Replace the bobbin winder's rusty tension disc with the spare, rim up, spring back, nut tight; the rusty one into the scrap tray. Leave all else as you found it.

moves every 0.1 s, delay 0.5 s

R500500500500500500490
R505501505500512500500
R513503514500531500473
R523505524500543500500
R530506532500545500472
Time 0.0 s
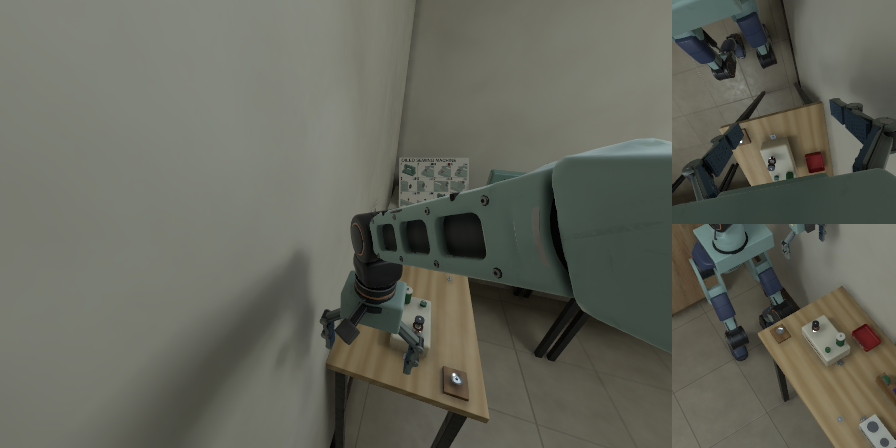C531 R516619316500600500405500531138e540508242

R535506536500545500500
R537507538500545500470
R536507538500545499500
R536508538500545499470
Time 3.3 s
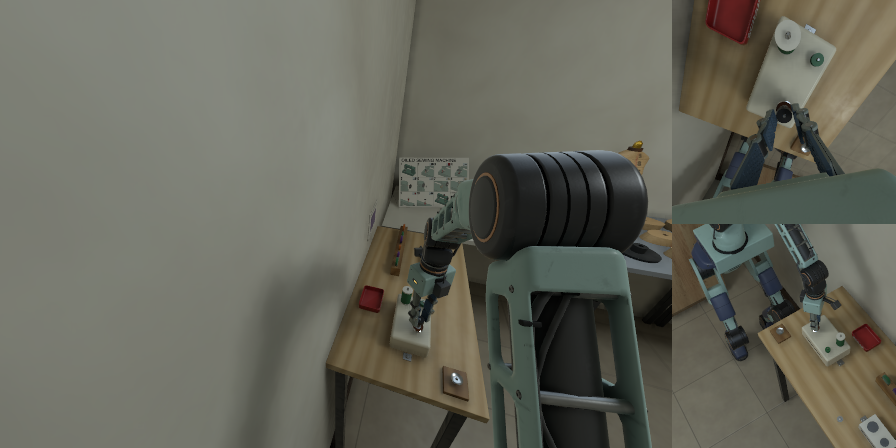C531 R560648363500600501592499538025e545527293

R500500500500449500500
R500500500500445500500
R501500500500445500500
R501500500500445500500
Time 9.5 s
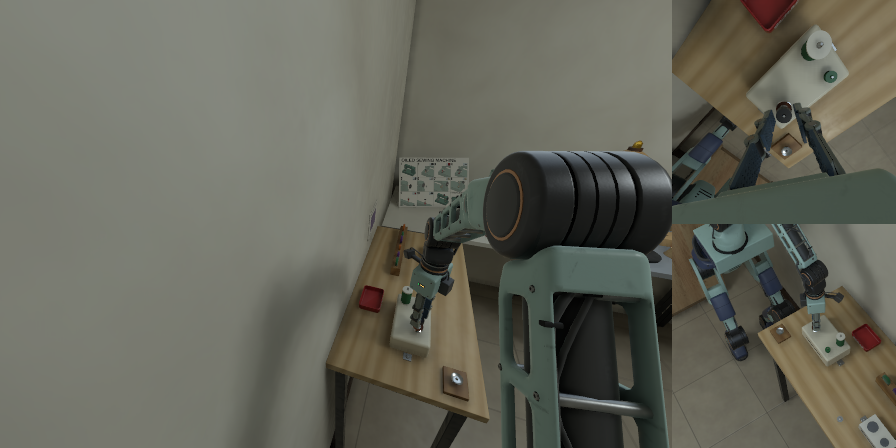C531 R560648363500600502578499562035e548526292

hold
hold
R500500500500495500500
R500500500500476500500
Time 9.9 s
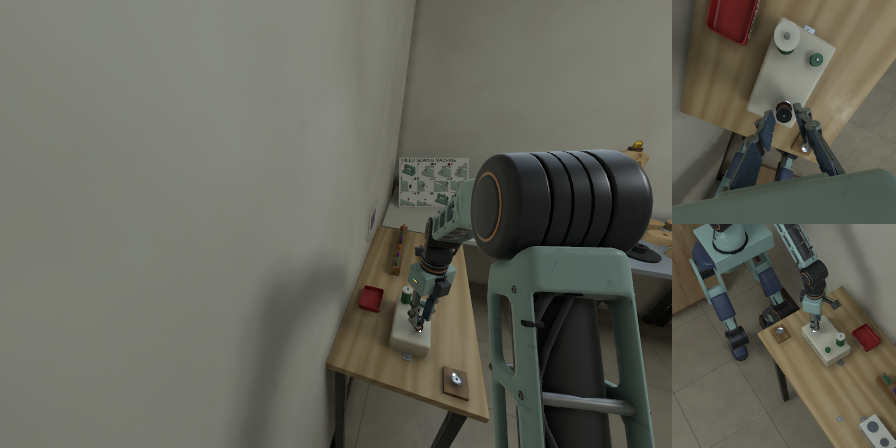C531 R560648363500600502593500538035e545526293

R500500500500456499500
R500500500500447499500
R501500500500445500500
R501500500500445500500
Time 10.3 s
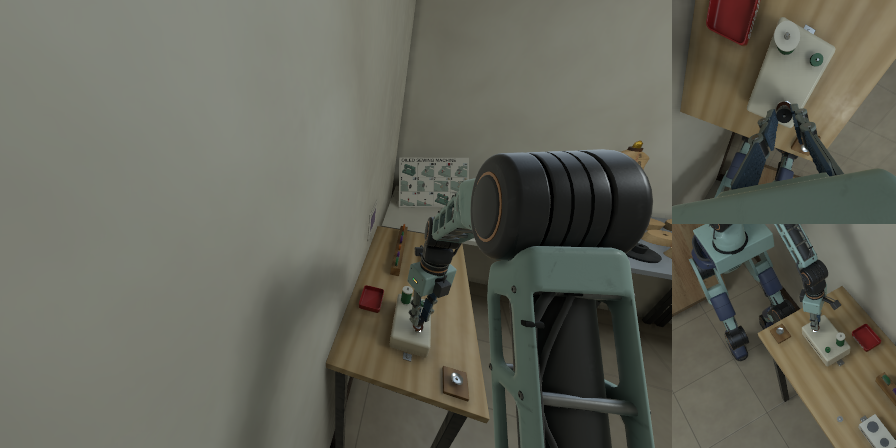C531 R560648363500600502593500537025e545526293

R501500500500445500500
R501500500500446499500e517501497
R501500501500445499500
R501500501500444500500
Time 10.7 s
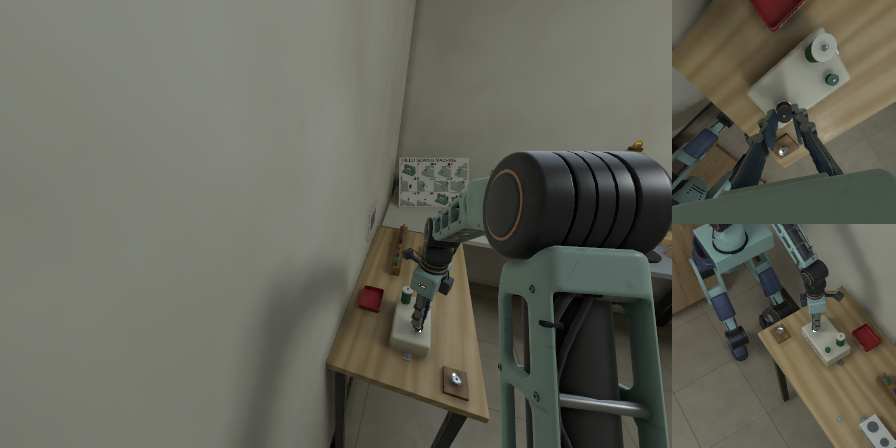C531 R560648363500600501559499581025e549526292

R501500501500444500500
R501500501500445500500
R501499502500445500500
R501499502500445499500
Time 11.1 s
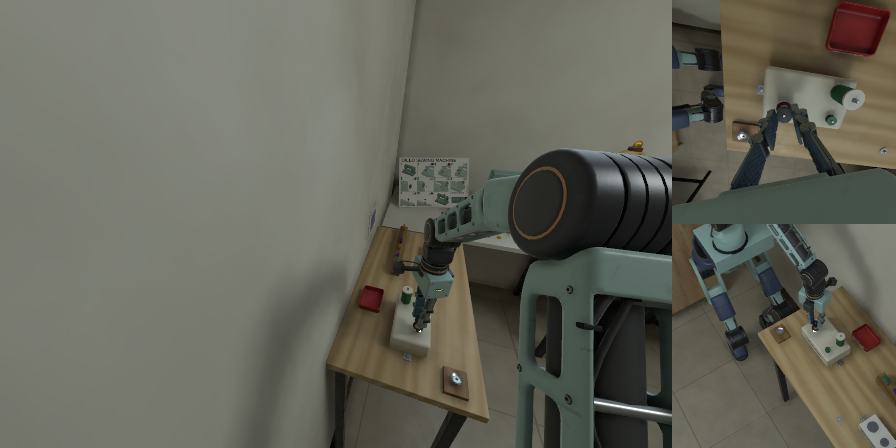C531 R560648363500600501480499598025e556526291

R500499502501444499500
R500499502501444500500e519504498
R500499502501445500500
R500499502501445500500
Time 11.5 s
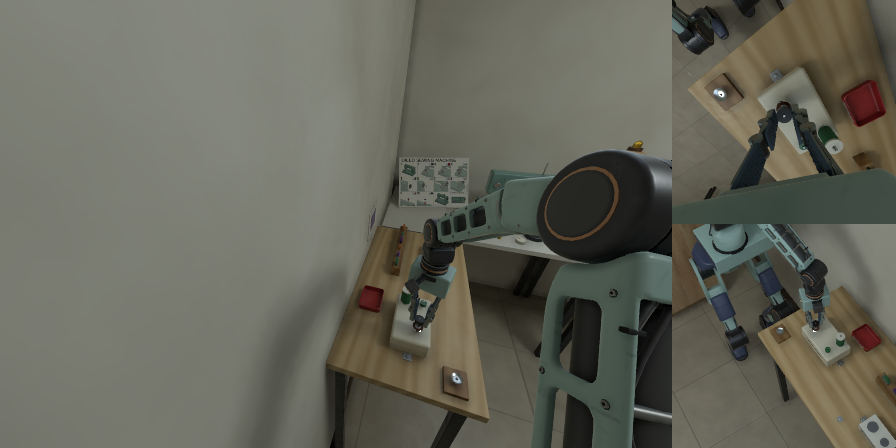C531 R560648362500600501414499550025e563527290

R499499502501445499500
R499499501501444499500
R499499501501445500500e520510498
R499499501500445500500
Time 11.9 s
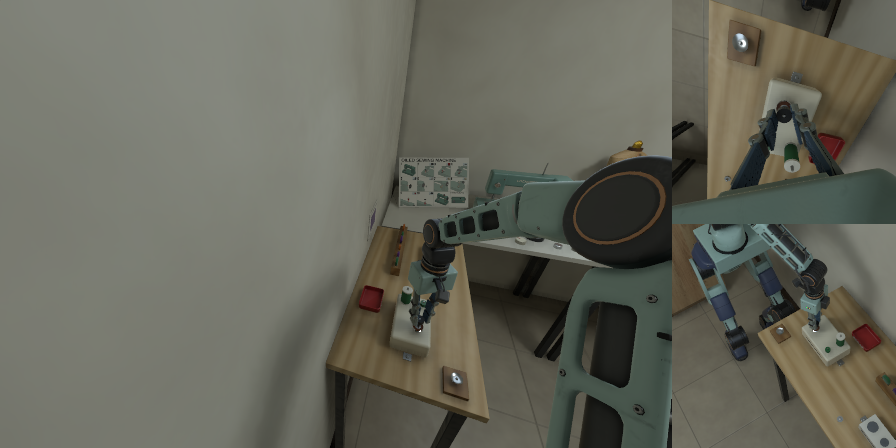C531 R560648362500600501405500470025e570529289

R499499501500445500500
R499499500500444500500
R499499500500445500500
R499499500500445500500e520514499
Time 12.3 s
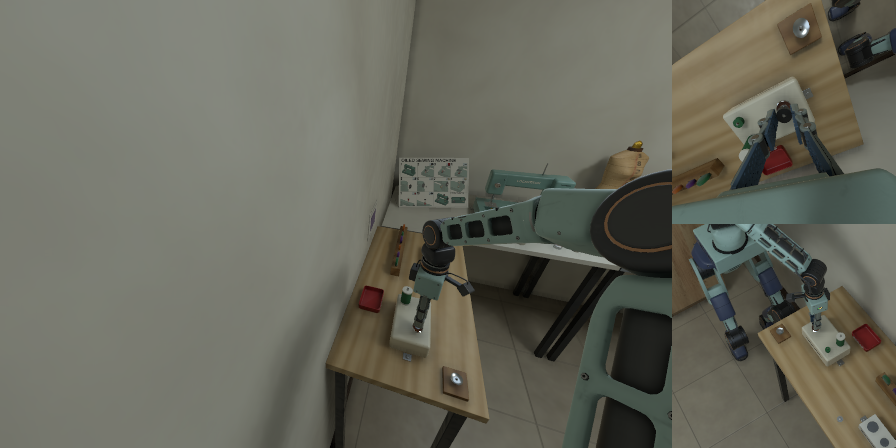C531 R560648362500600501459501409025e577532289

R499499499500449500510
R499499499500468500500
hold
hold
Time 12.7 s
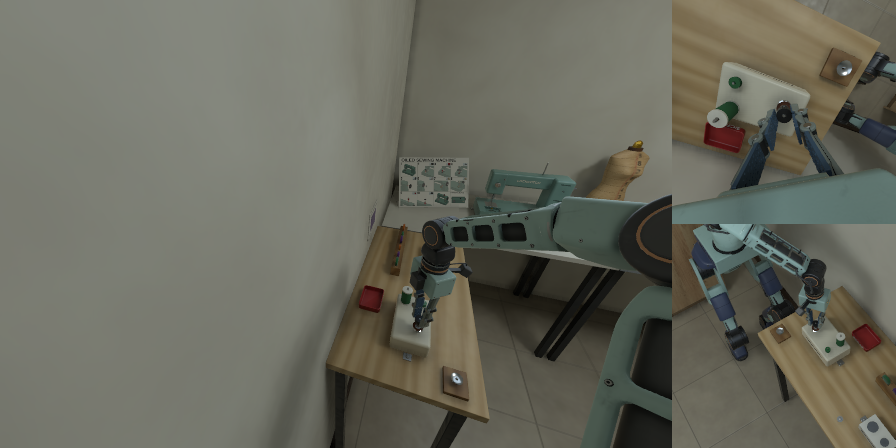C531 R560648363500600501540501408025e585536288

hold
hold
hold
R500500500500523500500
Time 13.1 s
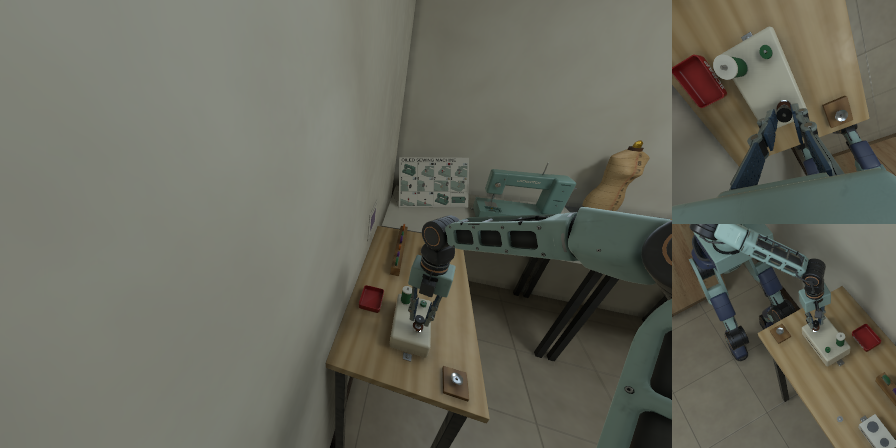C531 R560647363500600502590501455031e592541288

R500500500500546501500
R499500500500555501500
R500500500500555500500
R500499501500555500500e484490501
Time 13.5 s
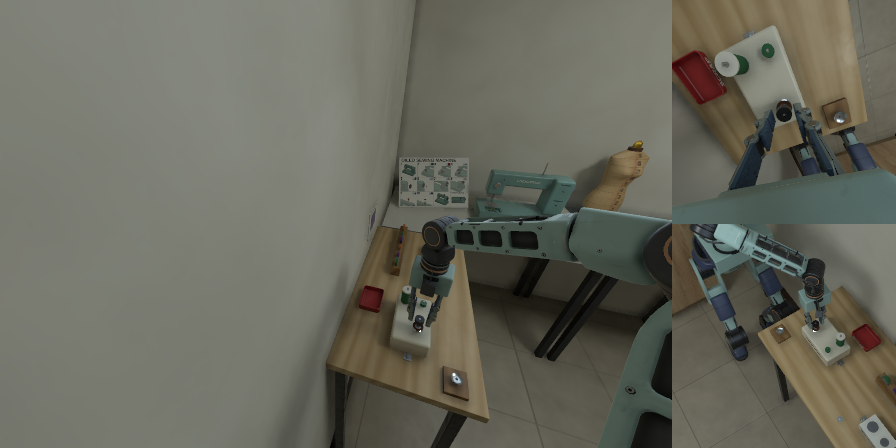C531 R560647363500600502590501456035e592541288

R500499500500556501500
R501500500500556501500
R500500500500554500500
R499500500500555500500
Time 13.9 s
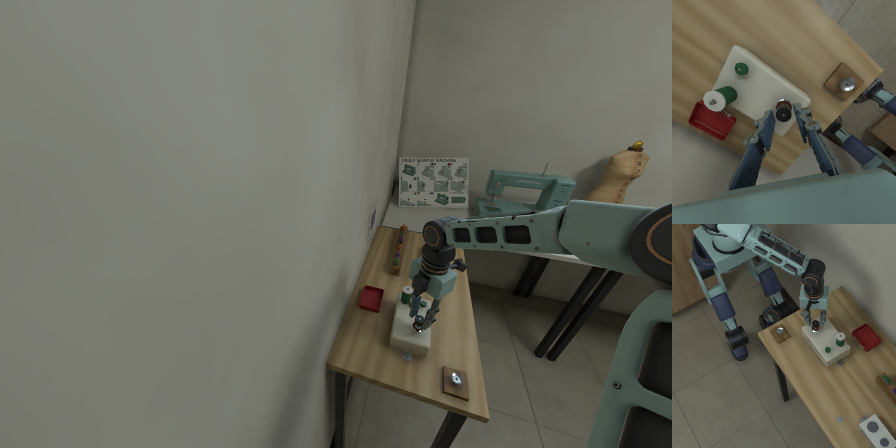C531 R560647363500600502545502411035e586537288

R500500500500555500500
R500500500500556501500
R500500500500555501500
R500500500500554500500
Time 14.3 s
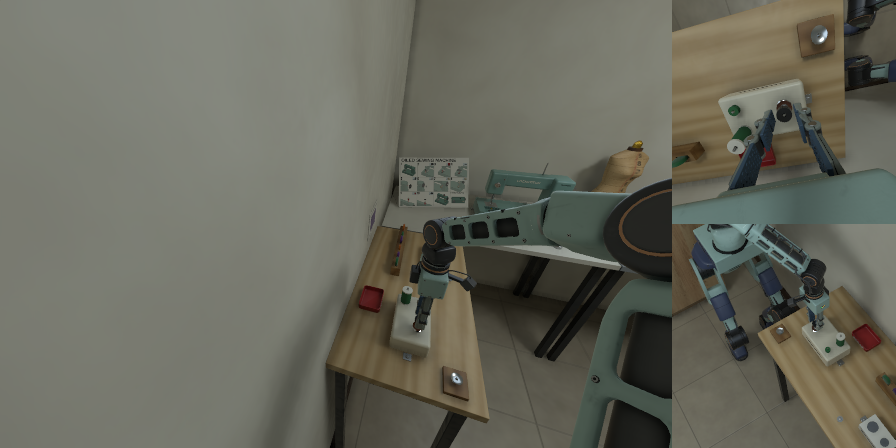C531 R560647363500600502463501407035e579533288

R500500500500555500500e487497502
R500500500500555501500
R500500500500555501500
R500500501500555500500
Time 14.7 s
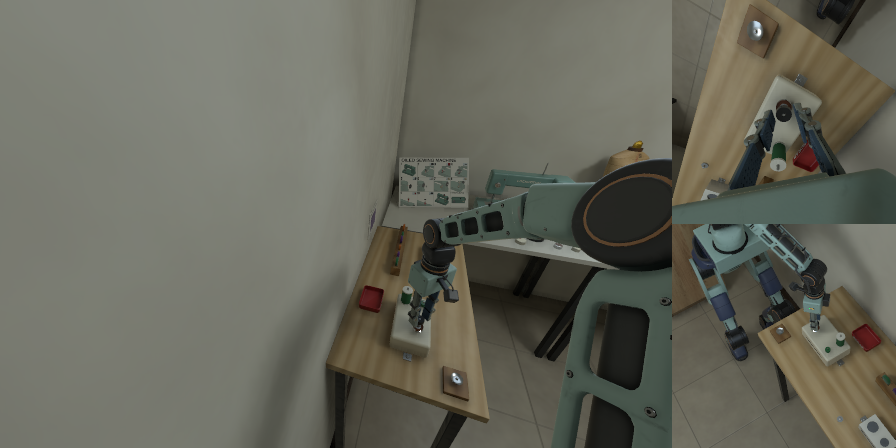C531 R560647363499600502406500465035e571529289

R500500501500555500500
R500500500500555500500
R500500500500555500500
R500500500500555501500
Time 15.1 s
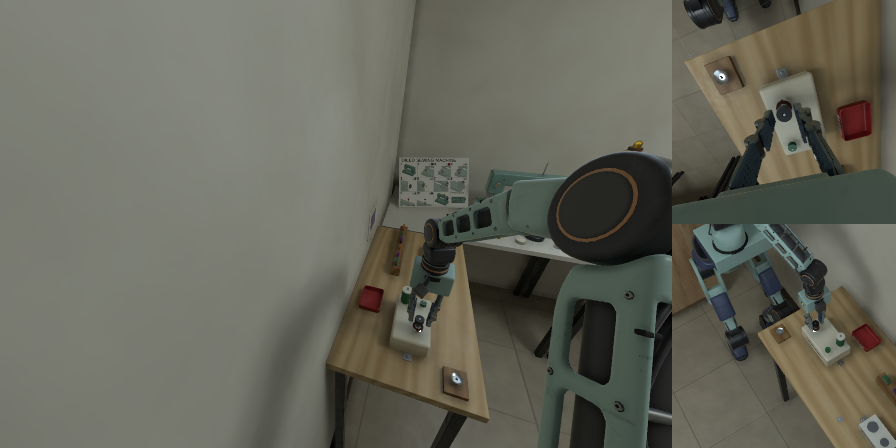C531 R560647363499600502411499546035e564527290

R500500500500555501500
R500500500500554500500
R500500500500555500500
R500500500500555500500e488500502
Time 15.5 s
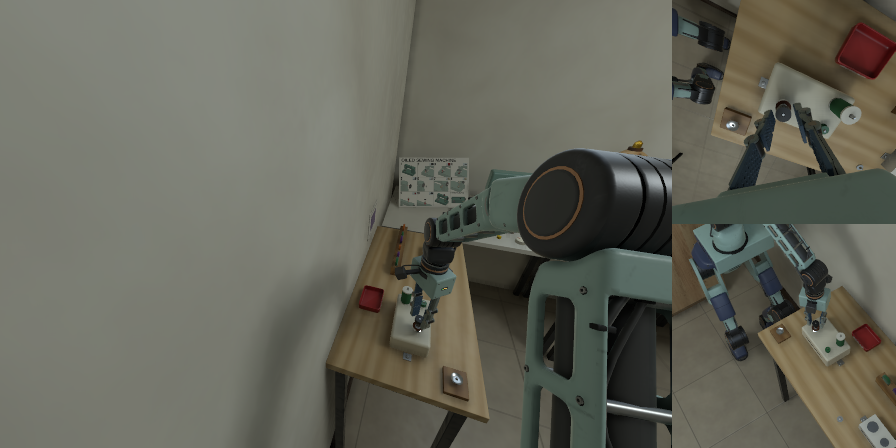C531 R560648363500600501475499597035e557526291

R500500500500551500500
R500500500500532500500
R499500500500511500500
hold
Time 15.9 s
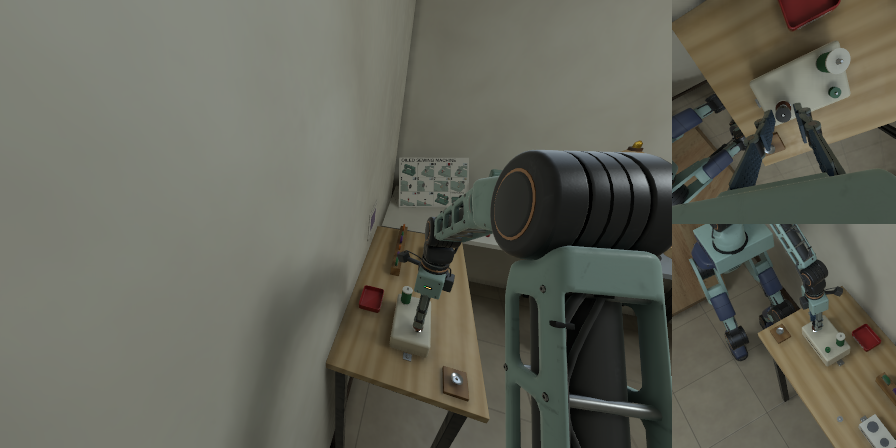C531 R560648363500600501555499584035e550526292

R500500500500500500481
hold
hold
hold
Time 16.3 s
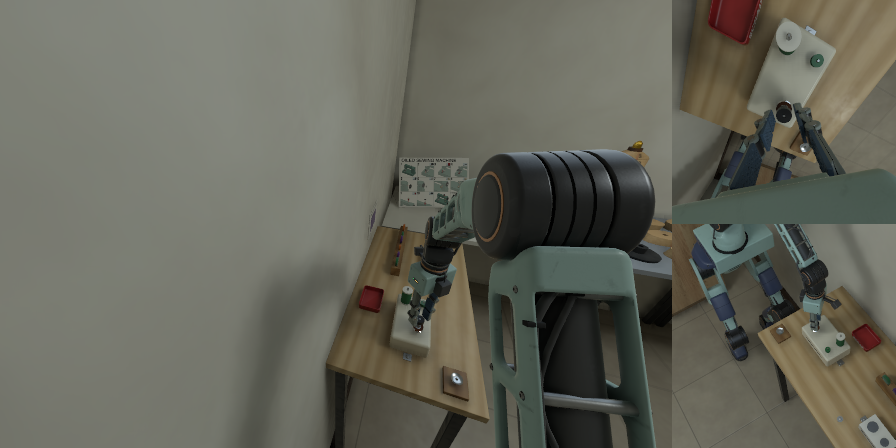C531 R560648363500600502592500538035e546526292

hold
hold
R501500500500496500500
R501500500500476500500
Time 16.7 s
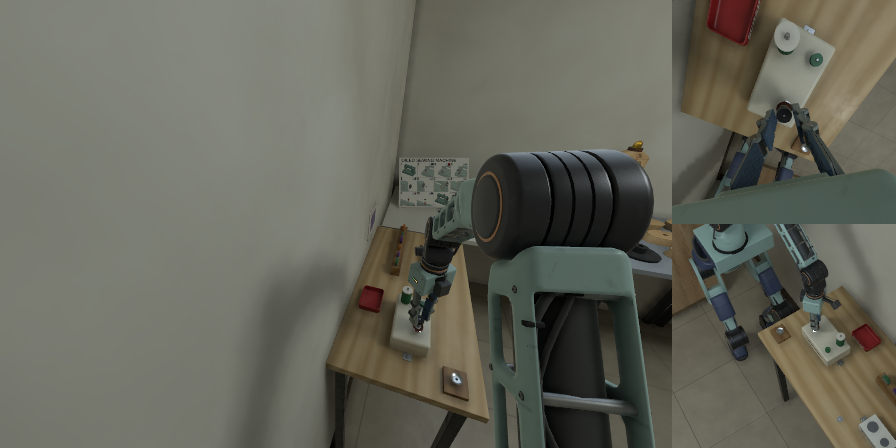C531 R560648363500600501593500538025e545526292

R501500500500456500500
R501500500500447499500
R501500500500445499500
R501500500500445499500
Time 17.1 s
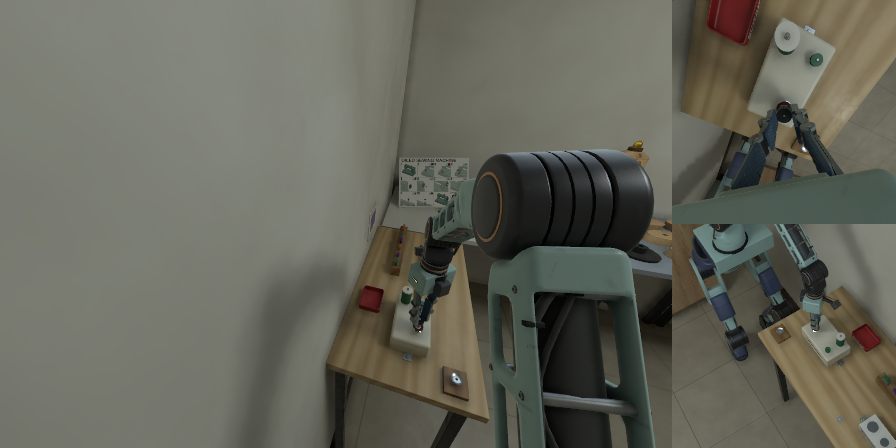C531 R560648363500600501592500538025e546526292

R501500500500446500500
R502500500500444500500e519501497
R502500501500444500500
R502500501500444499500
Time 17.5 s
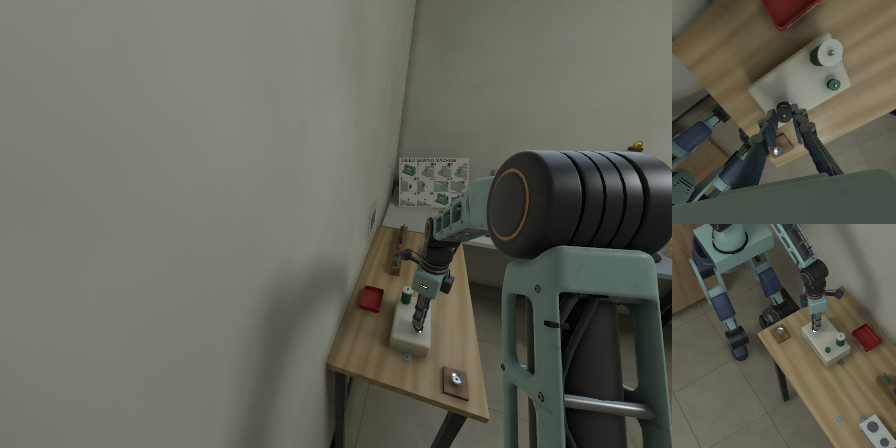C531 R560648363500600501550499587025e549526292

R502500501501445499500
R501500501501446500500
R501500502500445500500
R501500502500444499500
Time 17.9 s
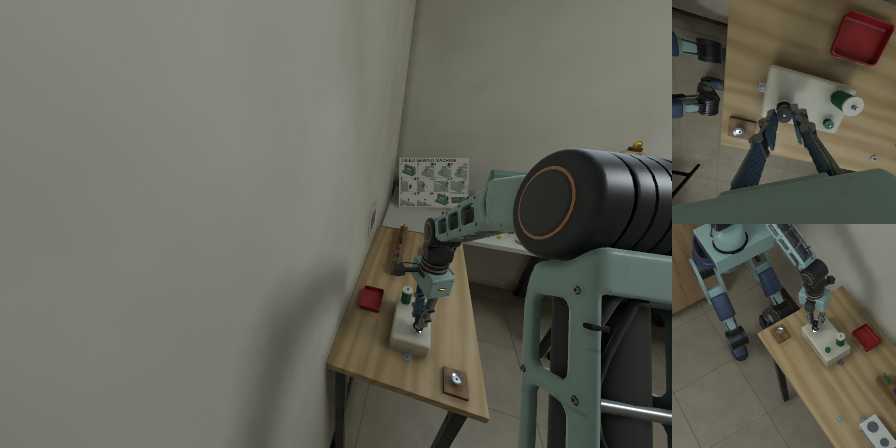C531 R560647363500600501469499595025e556526291

R501500502501444499500e519505498
R500500502501446500500
R500500502500445500500
R500499502500444499500
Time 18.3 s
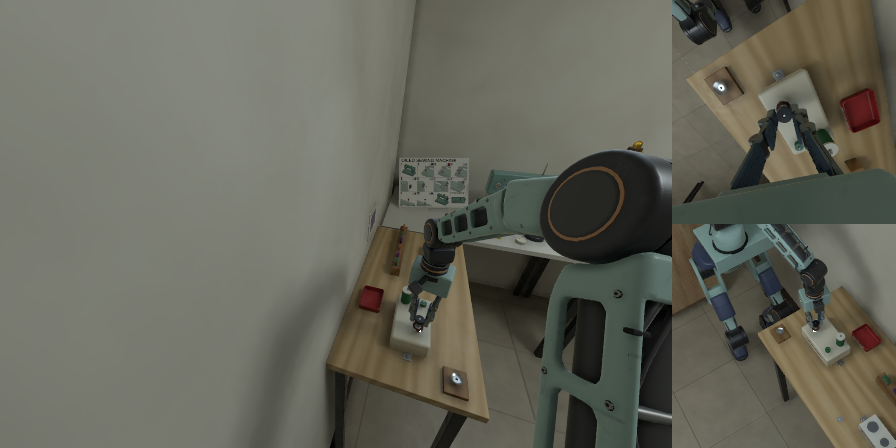C531 R560647362500600501409499541024e562527290

R500499501501445500500
R500499501501444500500
R499499501500444500500
R499499501500445499500e520510499
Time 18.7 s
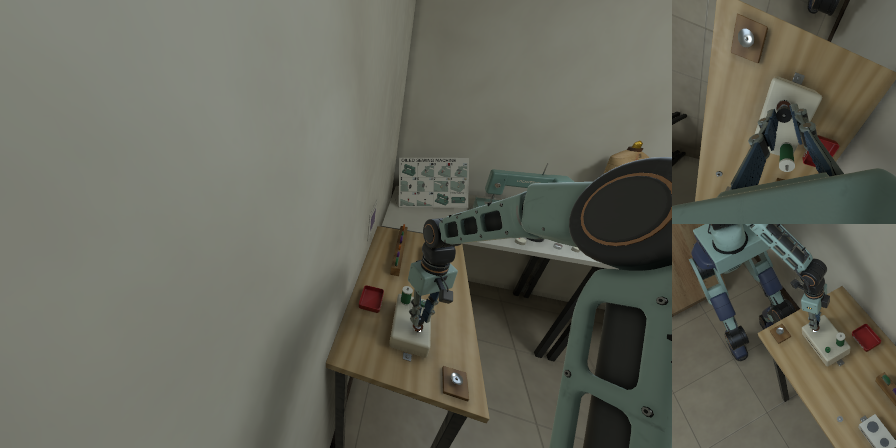C531 R560647362500600501408500460024e570529289

R499499501500445500500
R499499500500445500500
R499499500500445500500
R499499500500444500500
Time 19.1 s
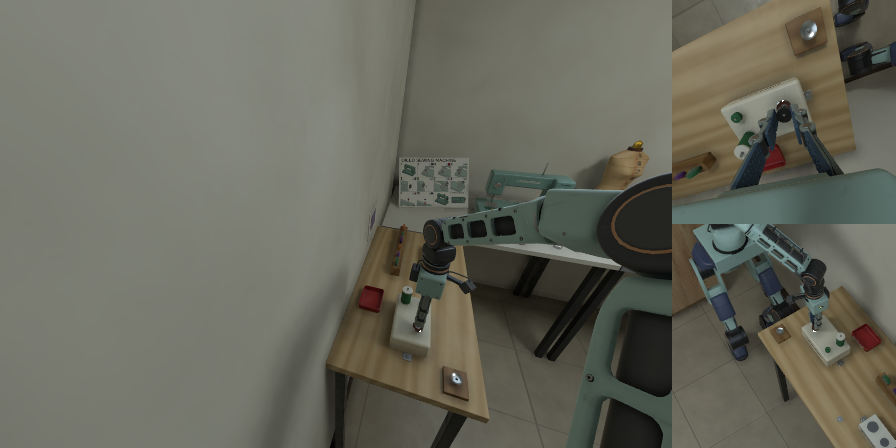C531 R560647362500600501469501405024e577532288

R500499500500448500511
R500499499500468500500
R500500499
hold
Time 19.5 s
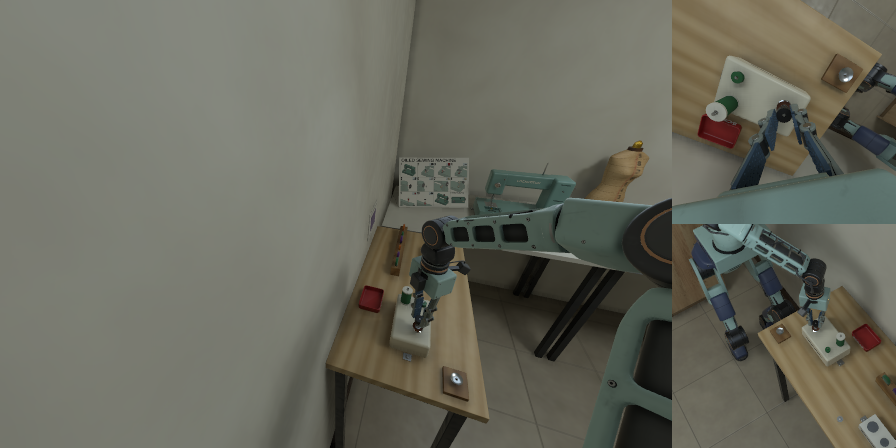C531 R560647363501600501549501413024e585536288

R500501500500500501500
hold
hold
hold
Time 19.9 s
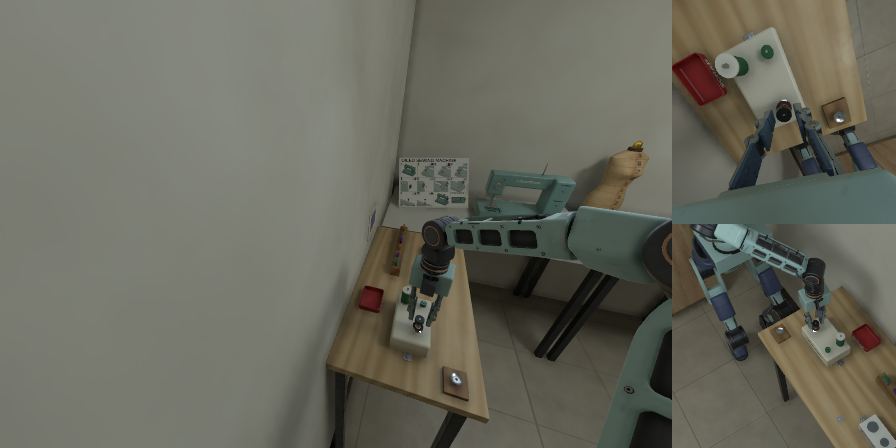C531 R560647363500600502590501456036e591540288

R500500500500523500500e494496501
R500500500500547500500
R499499500500555500500
R500500500500555501500
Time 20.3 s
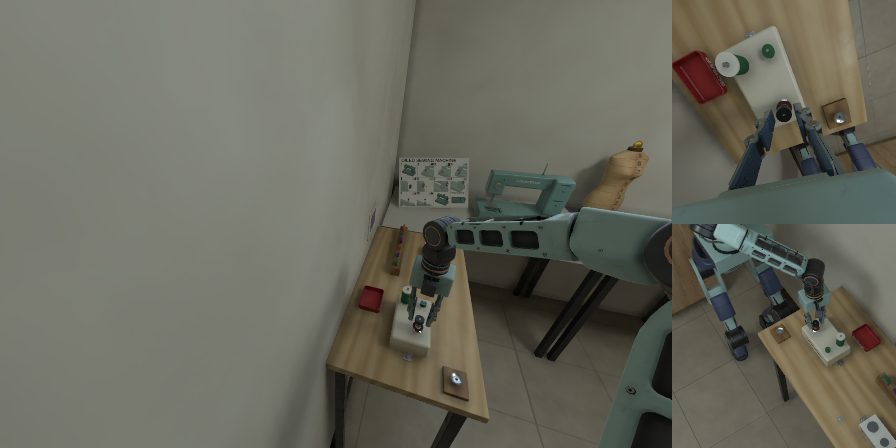C531 R560647363499600502590501456035e592541287

R500500500500555501500
R500500500500555501500
R500500500500554500500e484492501
R500500500500554500500
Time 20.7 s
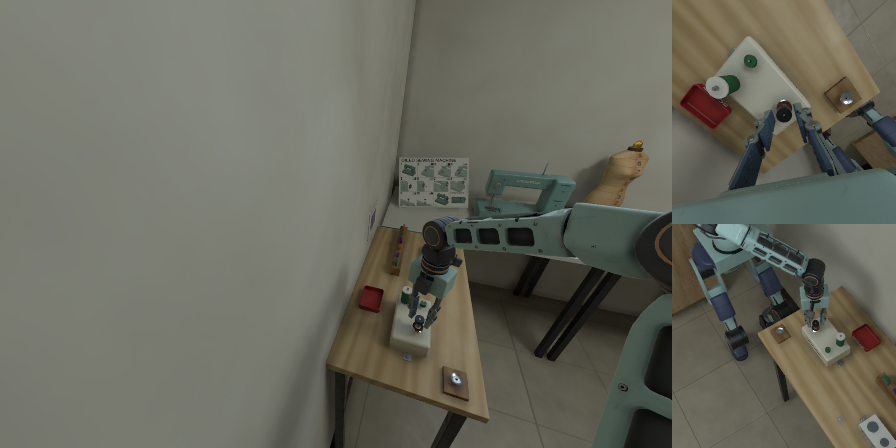C531 R560647363500600502562501421035e589538288

R500499500500555501500
R500499500500556501500
R500500500500554500500
R500501500500554500500
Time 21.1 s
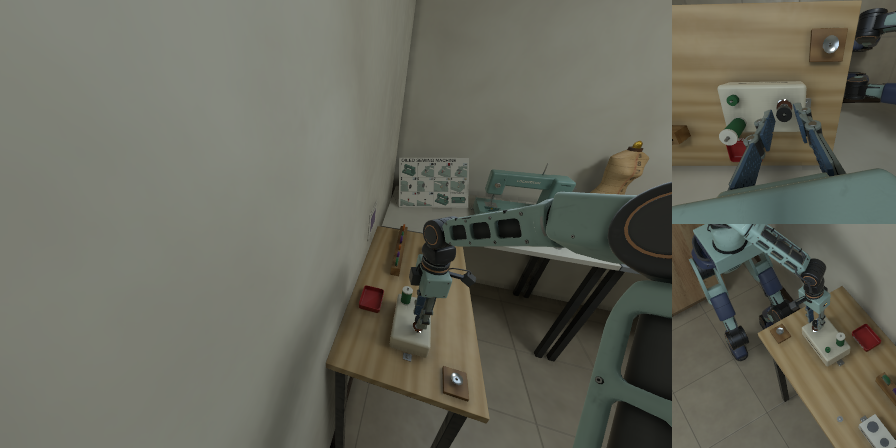C531 R560647363500600502483502401035e580533288

R500500500500554501500
R500500500500556501500
R500500501500555500500e487497502
R500500501500555500500
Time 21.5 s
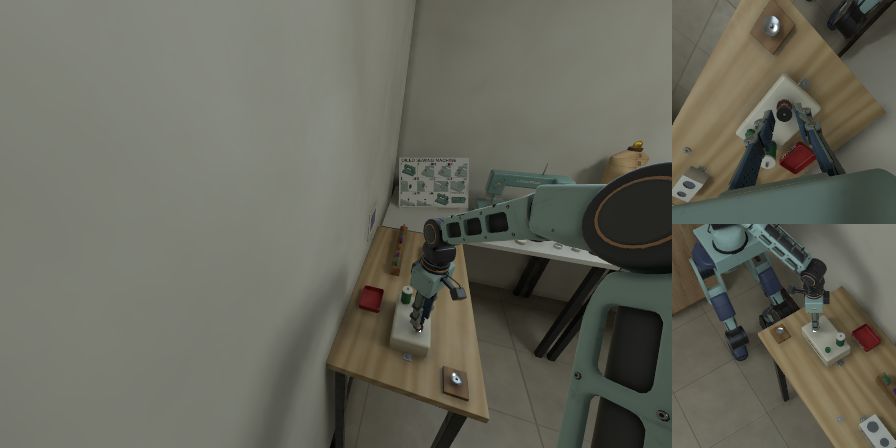C531 R560647363500600502415501447035e573530288

R500500500500554501500
R499500500500555501500
R500500500500554500500
R500500500500554500500
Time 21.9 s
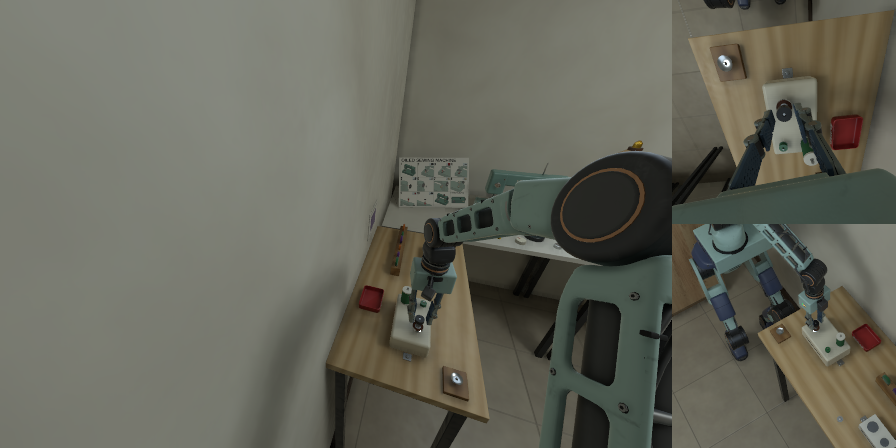C531 R560647363500600502404499527035e565527289

R500500500500555501500
R500500500500555501500
R500500500500555500500
R500500500500554500500
